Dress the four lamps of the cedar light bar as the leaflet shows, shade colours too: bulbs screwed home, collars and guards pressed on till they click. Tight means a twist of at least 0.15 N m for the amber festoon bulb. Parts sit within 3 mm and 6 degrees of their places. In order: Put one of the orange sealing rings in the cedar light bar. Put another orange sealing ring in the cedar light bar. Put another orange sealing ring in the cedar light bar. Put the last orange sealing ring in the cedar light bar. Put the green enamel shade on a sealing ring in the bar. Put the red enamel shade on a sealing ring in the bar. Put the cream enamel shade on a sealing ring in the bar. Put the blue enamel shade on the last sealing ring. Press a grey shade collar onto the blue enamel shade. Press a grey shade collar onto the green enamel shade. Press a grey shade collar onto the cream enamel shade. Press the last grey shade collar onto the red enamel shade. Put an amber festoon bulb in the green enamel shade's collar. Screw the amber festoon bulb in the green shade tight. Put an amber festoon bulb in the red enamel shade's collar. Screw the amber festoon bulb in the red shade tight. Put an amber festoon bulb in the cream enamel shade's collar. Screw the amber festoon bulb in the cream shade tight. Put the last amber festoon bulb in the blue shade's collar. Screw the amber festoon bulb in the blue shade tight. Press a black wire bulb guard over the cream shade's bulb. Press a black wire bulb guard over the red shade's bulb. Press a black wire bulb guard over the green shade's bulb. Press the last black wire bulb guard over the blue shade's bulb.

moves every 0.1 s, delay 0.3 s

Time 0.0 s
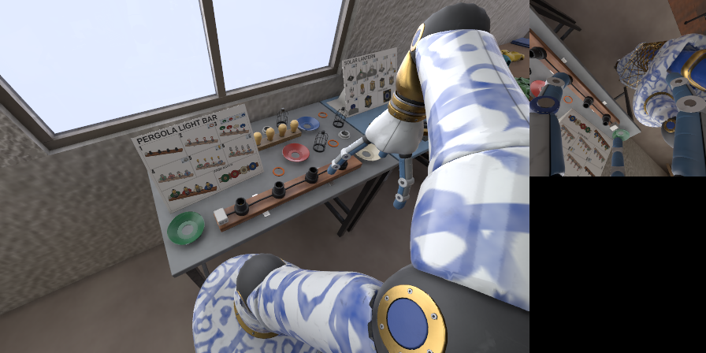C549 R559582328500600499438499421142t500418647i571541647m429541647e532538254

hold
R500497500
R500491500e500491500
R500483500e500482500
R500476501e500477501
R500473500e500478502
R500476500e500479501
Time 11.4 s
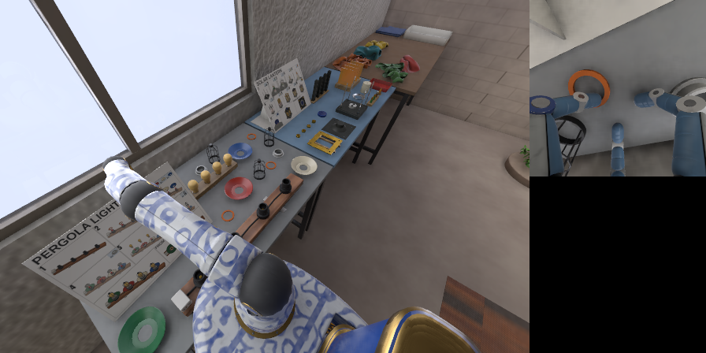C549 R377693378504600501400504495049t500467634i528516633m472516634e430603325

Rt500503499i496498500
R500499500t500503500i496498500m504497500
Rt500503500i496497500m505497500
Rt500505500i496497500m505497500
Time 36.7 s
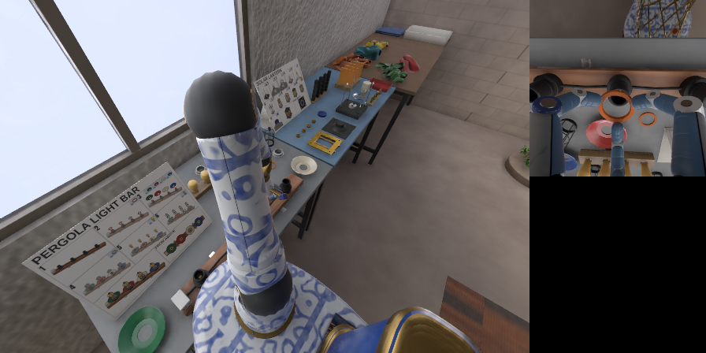C549 R500665364504600502407504463045t500467635i525514633m474515632e488536316

R500509500
R500510500
R500511500
R500513500
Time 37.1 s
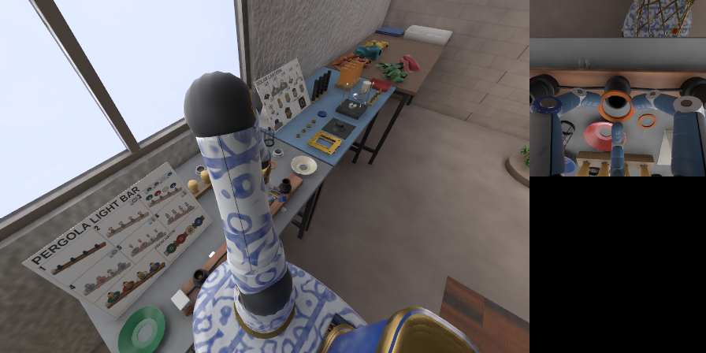C549 R500668363504600501407504463045t500467635i525514633m474515632e488538318

R500514501
R500515500
R500515500
R500513500
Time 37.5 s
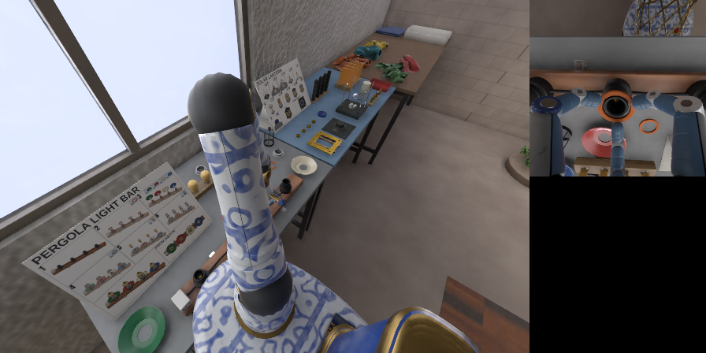C549 R500673363504600501407504463046t500467635i525515633m474515632e487540323

R500510500
R500505500
hold
hold
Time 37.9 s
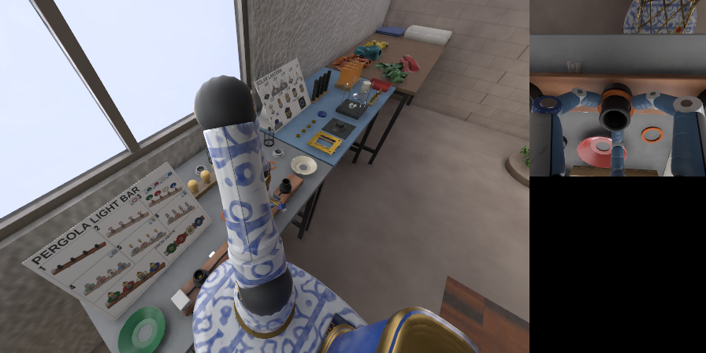C549 R500679363504600501407504463046t500467635i525515633m474515632e488543328

R500499500i499500500m501500500
Ri499500500m501500500
R500498500t500499501i501500500m499501500
R500497500i502501500m498501501
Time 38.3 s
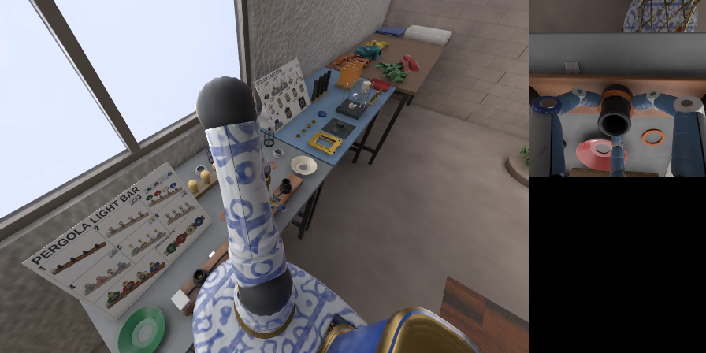C549 R500680363504600502407504463046t500467635i525515633m474515632e488543329

R500493499t500497503i503501500m497501502
R500487499t500495506i507504507m494504507
R500477500499500502500t500497504
R500470500498500503500i505503506m496503505e503486477
